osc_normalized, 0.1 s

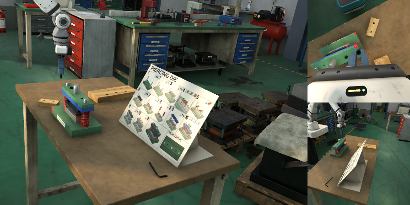R 552 -20 199, 0 0 -100, 22 98 0, 12. Base. Camera 224 -1428 652, 47 80 -37, 88 -46 11

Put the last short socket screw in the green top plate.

[0.014, -0.064, 0.044, 0.000, -0.012, 0.208, 1.00, 0.000, 0.000, 0.000]
